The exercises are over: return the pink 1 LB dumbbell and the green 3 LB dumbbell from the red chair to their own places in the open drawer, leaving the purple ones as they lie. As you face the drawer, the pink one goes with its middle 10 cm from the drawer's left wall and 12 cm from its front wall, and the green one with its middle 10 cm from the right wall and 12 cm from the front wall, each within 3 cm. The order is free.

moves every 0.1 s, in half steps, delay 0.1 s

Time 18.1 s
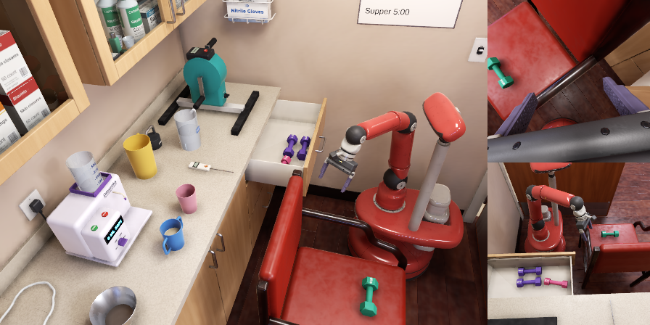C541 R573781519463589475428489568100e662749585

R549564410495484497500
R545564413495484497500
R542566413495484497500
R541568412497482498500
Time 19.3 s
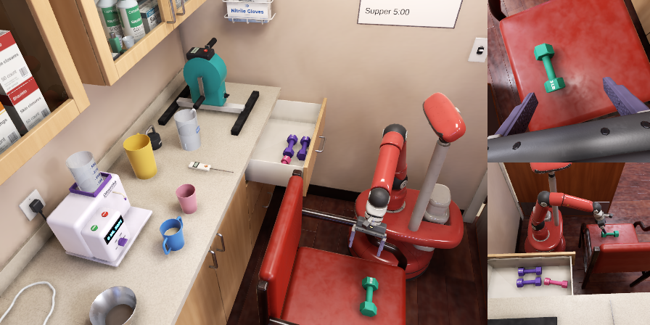C541 R597825464478588458409497541100e643756566

R523586430496490500500
R519584437496492500500
R513578452498494499500
R506568466498496499500
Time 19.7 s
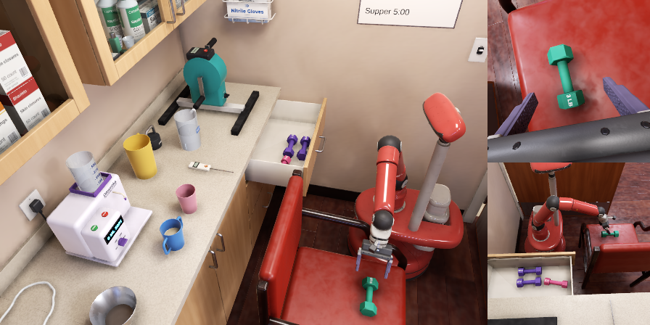C541 R602842450482587454406500535100e636763555

R503552479
R500538488
R500518496
hold
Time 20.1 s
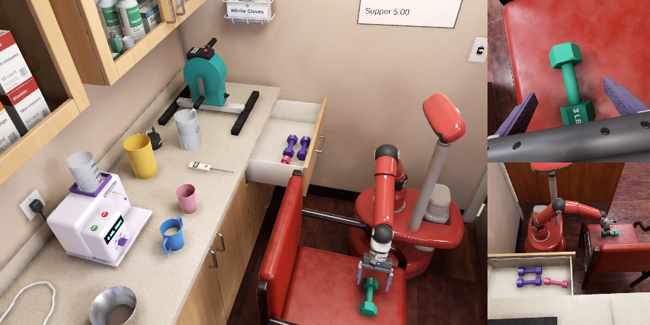C541 R602853446483587454406500534100e634767550

hold
hold
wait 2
R498512492
R493528484500498500500
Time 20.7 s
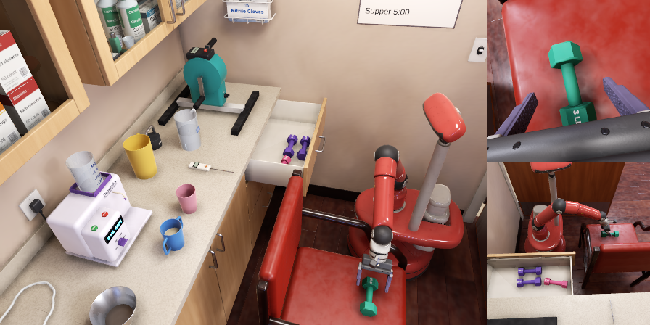C541 R602854445483587454406500534100e634767550

R492544481
R493548484
R497546489
R497538493
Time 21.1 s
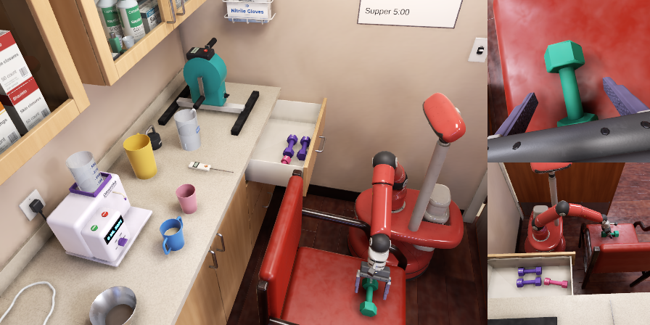C541 R601863442484587454406500533100e631772544

R498528499
R500518500
R502510501
R502502501
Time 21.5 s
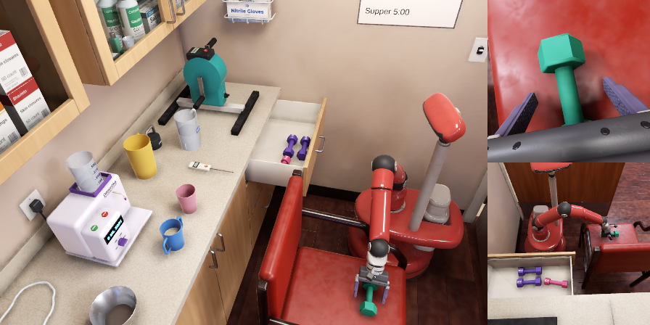C541 R600868441484587454406500533100e630774542

hold
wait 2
R499498502500500500460
R499498502500500500460
R502498501500500500460
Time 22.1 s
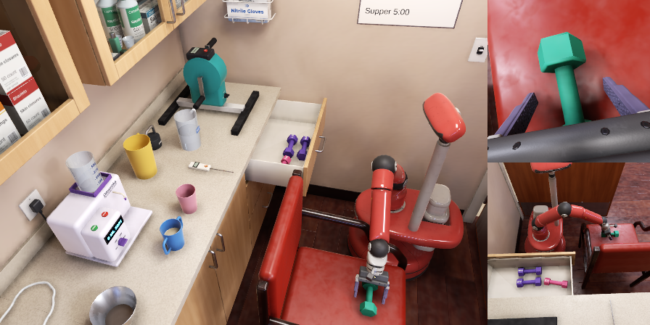C541 R600868442484587454406500533087e630774543

R502498501500498500460
R502498501499498502460
R499498502499500502460
R503498499500500500463
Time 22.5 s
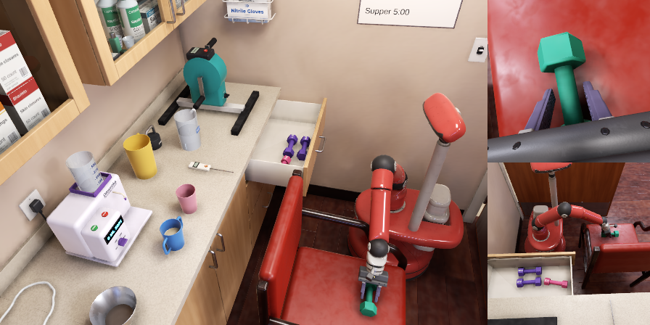C541 R600868442484587453405500533030e630773543

hold
R502496501
R501478503
R501454505
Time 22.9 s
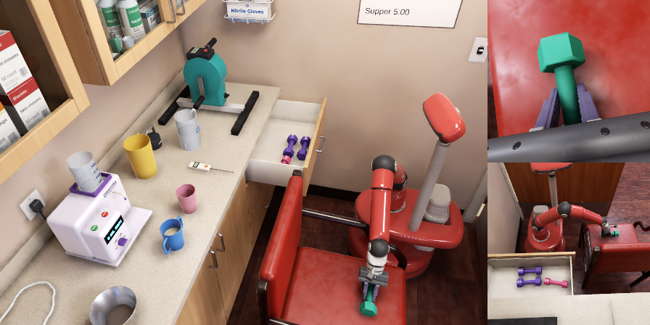C541 R600868442484587454405500533025e630773543

R497416512498502499500
R496390523496504500500
R490374540497514498500
R488376551498522496500
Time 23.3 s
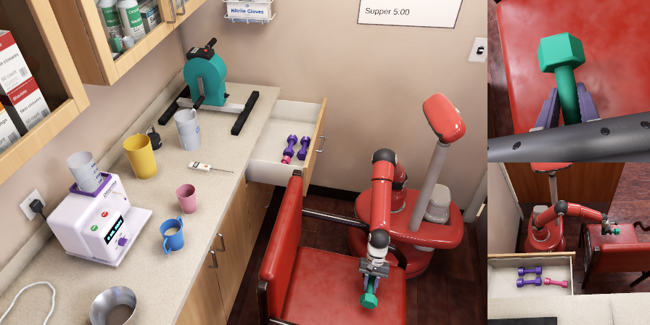C541 R599850446484588455407501537025e633766552

R486382559497528493500
R484390565497532493500
R483394571497534493500
R483398576497536493500
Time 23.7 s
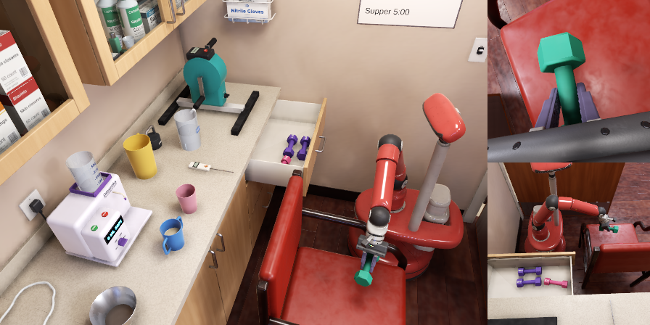C541 R596830459478588458417506556025e642758563

R481402579495536492500
R480404584494536494500
R480406588496536495500
R482410589496536495500
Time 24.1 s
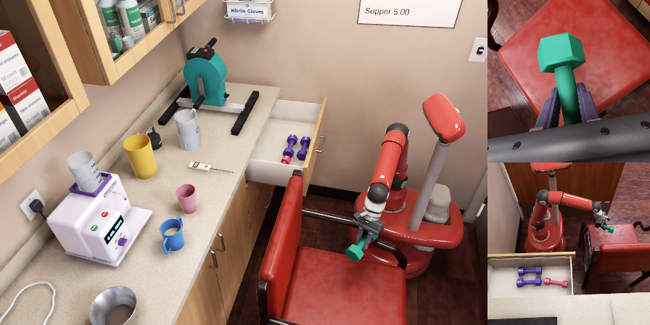C541 R592812476473589462434512574025e652752574

R479412590496538495500
R479414594496538495500
R480416595496538495500
R481418598495538497500
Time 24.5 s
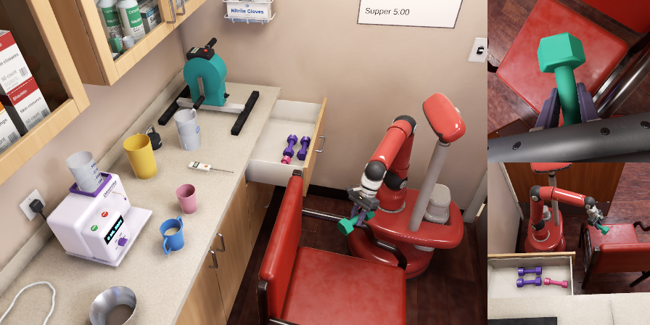C541 R588797494468589468456516588025e661750581

R480420600497538498500
R481422603497536498500
R481424603497538498500
R481428605497538498500
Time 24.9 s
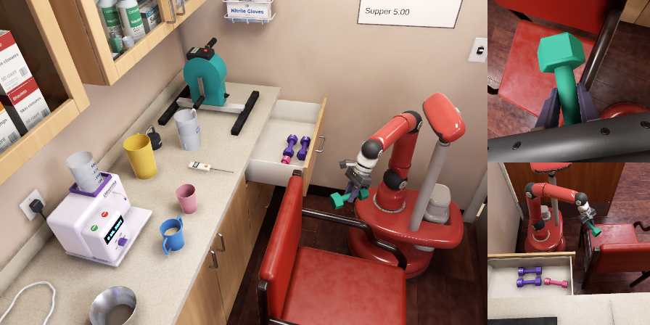C541 R584783514463590475481519596025e669749586

R482430608497538498500
R481434610497538501500
R482440613497538501500
R481444614497538501500
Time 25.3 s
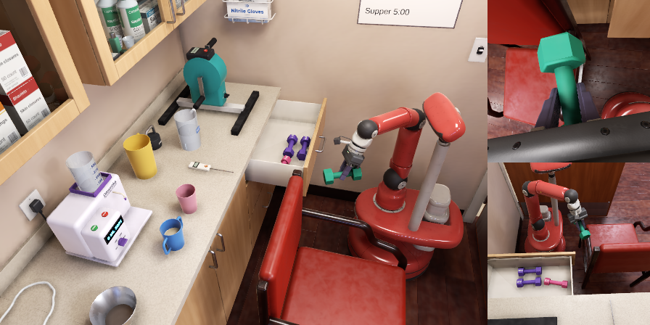C541 R580772536459590484507520598025e673749589

R480448616498538499500
R477452617500538500500
R474456617499538502500
R473460619499538502500
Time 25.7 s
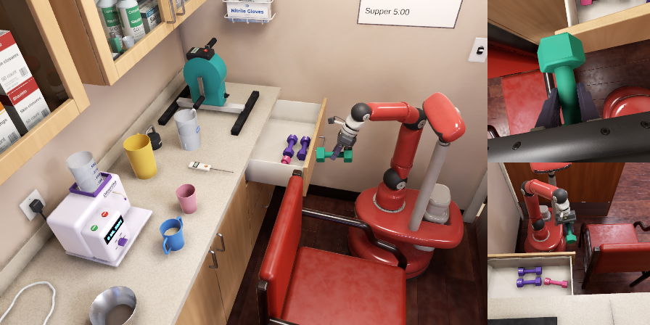C541 R575764559457590495532521592025e673749590

R474464617499538502500
R472468616499538502500
R471472618498538503500
R471476618498538503500
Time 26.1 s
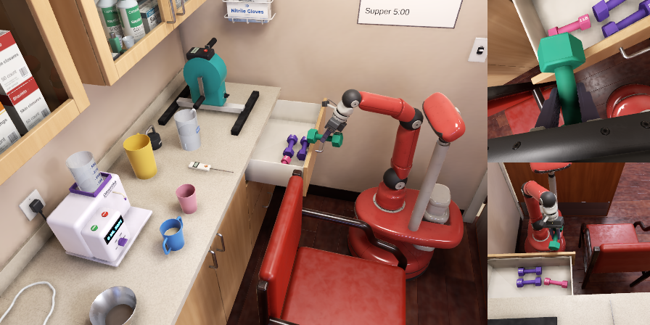C541 R568759582457590505556522580025e669749590

R471480618498538503500
R471484615500538504500
R471490618500538504500
R474496617501538503500
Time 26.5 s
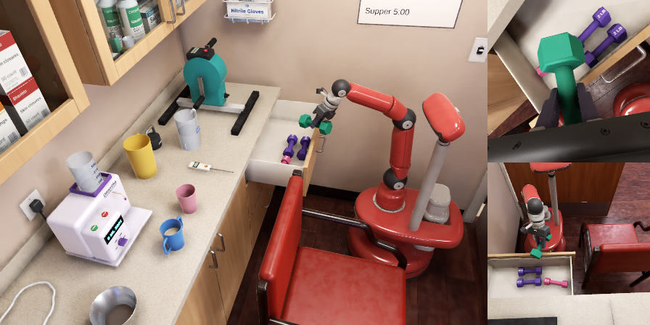C541 R562758606458590516575524562025e661749592

R476504618502538504500
R478510615502538504500
R482516615503538502500
R485524615506538501500
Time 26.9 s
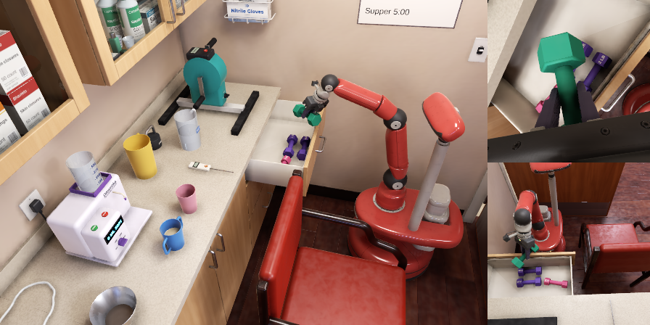C541 R556761630463589527588524540025e652751595

R486532613507538500500
R491538609508536498500
R493546605509536493500
R498552601509536489500
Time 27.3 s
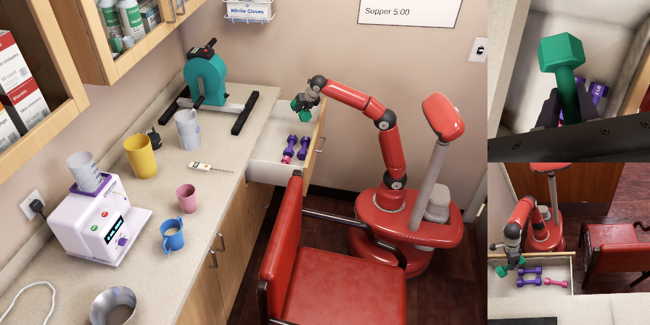C541 R553771653475588540597520516025e642754599

R500558593509534485500
R503562588510532480500e425534520
R504568575506528478500e427538521
R504570563503524479500e432540525
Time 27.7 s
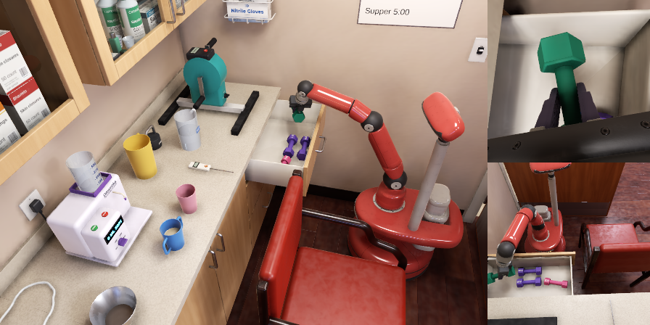C541 R553785672497587548600507494025e628760603

R506568548501516487500e455530520
R504560533500508493500e477518512
R502544515
R501528505
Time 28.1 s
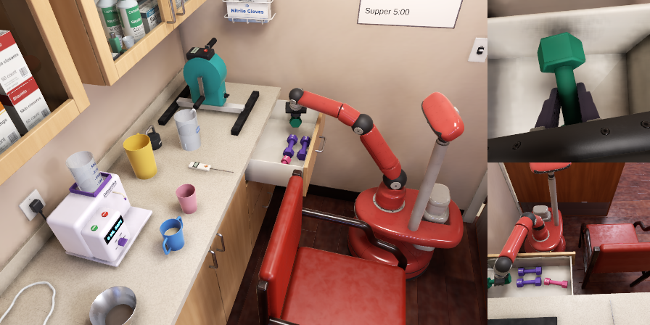C541 R553799680507587548599500486025e623764606

R503512499
R502498497
hold
hold
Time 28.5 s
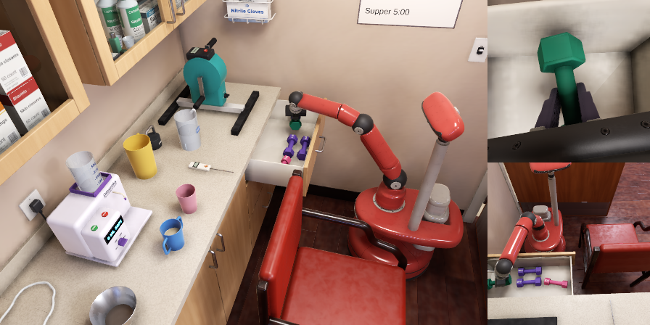C541 R553802680507587548599500487025e623763606

hold
hold
hold
R504490498
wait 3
R501510498
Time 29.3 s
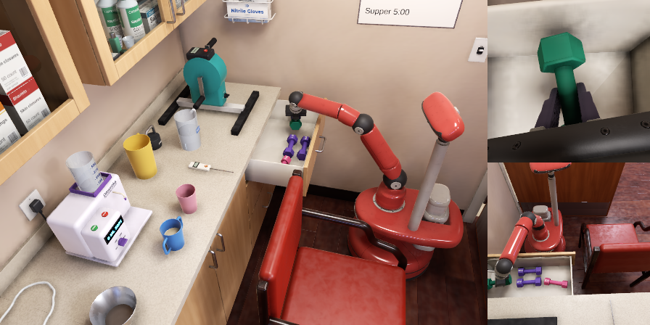C541 R553802680507587548599500487025e623763606

R501530498503500499500
R502544497
R504542498
R504534498
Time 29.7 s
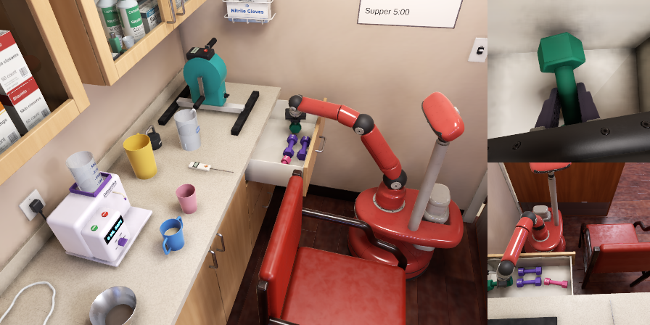C541 R553810680507587549599500487025e624763604

R503528499
R501518498
R501510498
R501500498
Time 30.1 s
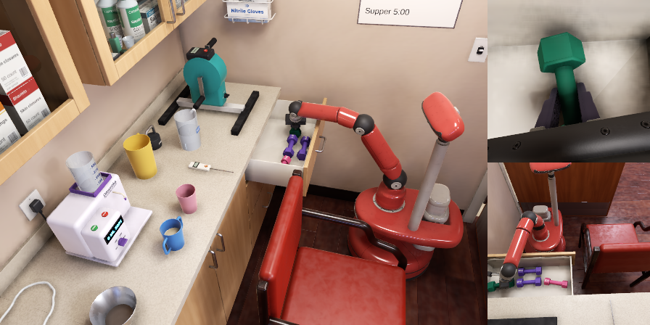C541 R553817680507587549599500487025e623763604

hold
hold
R503502499499500502540
R503502499499502502540
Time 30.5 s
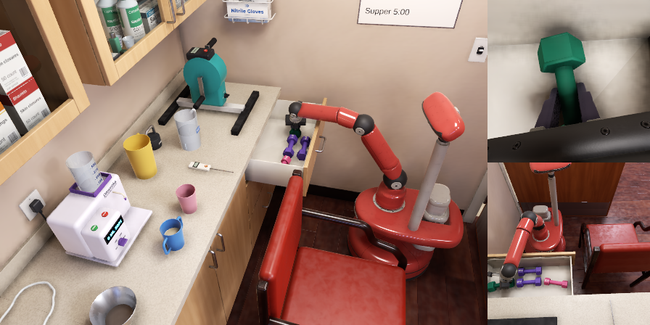C541 R553817680507587549599500487031e623763604

R503500499500502500540
R500496500498500499540
R502480501500500500540
R503460499500500500500
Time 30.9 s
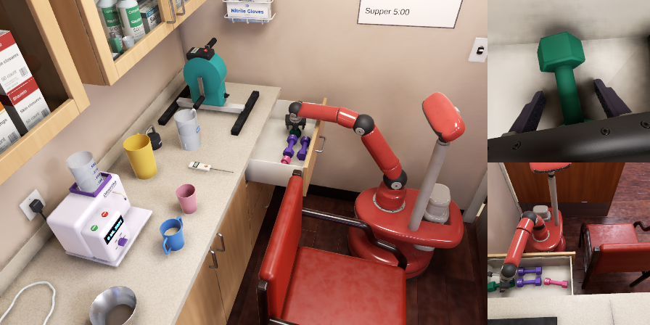C541 R553816680507587549599500486089e623763604

R505430491500498500500
R505408487500492500500
R506402478497480501500
R506408471497468501500
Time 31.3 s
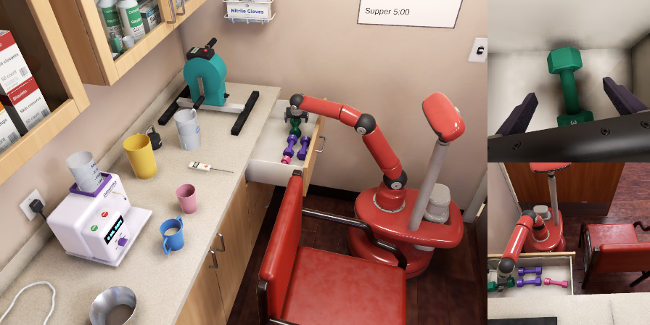C541 R554799677504587549600500492100e626761604

R507414465497462501500
R507422460498462499500
R508436458497466498500
R509450461498472499500
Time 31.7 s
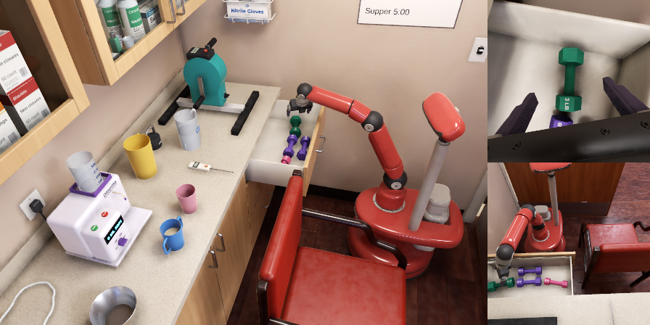C541 R555783669492588547598500518100e634757602

R509462470497482501500
R507472476499490502500
R504484489
R503494495500498500500
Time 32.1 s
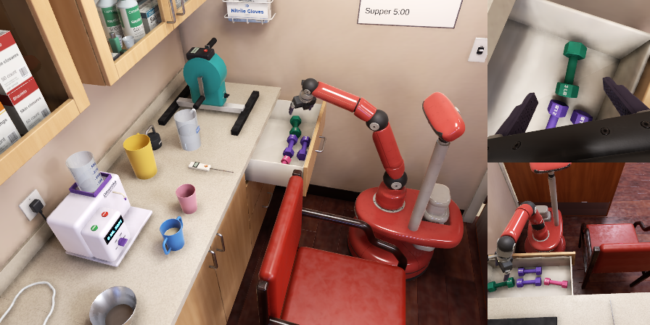C541 R556777664487588545596500527100e637756601

hold
hold
hold
hold
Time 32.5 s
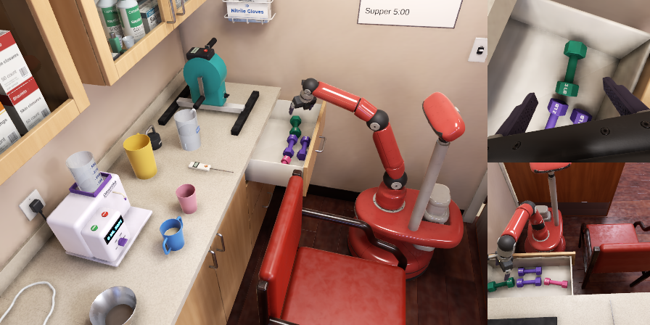C541 R556777664487588545596500528100e637756601

hold
hold
hold
hold
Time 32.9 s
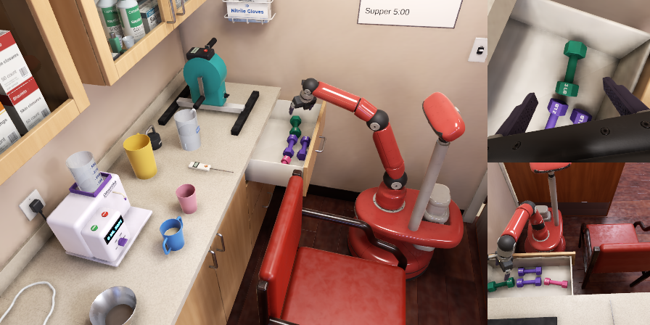C541 R556777664487588545596500528100e637756601

done
